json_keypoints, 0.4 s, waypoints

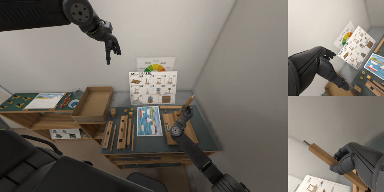R 602 -136 193, 94 28 21, 31 -95 -11, 15, tips 12 26 105, 17 53 105, 3 52 105, -11 52 102, -23 50 92. L 498 274 530, 0 0 -100, -100 0 0, 81, tips 13 10 103, 18 -89 104, 3 -90 105, -11 -90 102, -24 -88 86. Base. Head 17 46. Camera 131 24 722, 66 20 -72, 29 -96 0
{"right": {"points": [490.1, -169.2, 167.5, 597.1, -119.3, 194.8, 607.8, -152.1, 191.1], "thumb": [12.4, 25.6, 104.6], "index": [17.5, 53.1, 105.2], "middle": [3.5, 52.4, 105.1], "ring": [-10.6, 51.7, 101.8], "little": [-22.9, 50.1, 92.1]}, "left": {"points": [498.5, 274.5, 649.9, 448.0, 274.3, 530.0, 548.6, 274.4, 529.8], "thumb": [12.6, 10.3, 103.3], "index": [17.7, -89.0, 104.3], "middle": [3.3, -89.5, 105.3], "ring": [-10.6, -90.1, 102.1], "little": [-23.7, -87.9, 85.7]}, "base": [0.0, 0.0, 0.000], "head": [0.290, 0.807]}

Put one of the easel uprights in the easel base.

{"right": {"points": [489.2, -168.5, 154.4, 598.1, -124.4, 180.7, 604.6, -143.5, 178.2], "thumb": [11.3, 47.8, 95.8], "index": [16.9, 41.0, 100.5], "middle": [3.8, 45.4, 102.3], "ring": [-10.4, 50.3, 101.0], "little": [-22.4, 48.7, 91.8]}, "left": {"points": [498.3, 274.4, 650.0, 447.8, 274.2, 530.1, 548.4, 274.3, 529.9]}, "base": [0.0, -0.2, 0.000]}
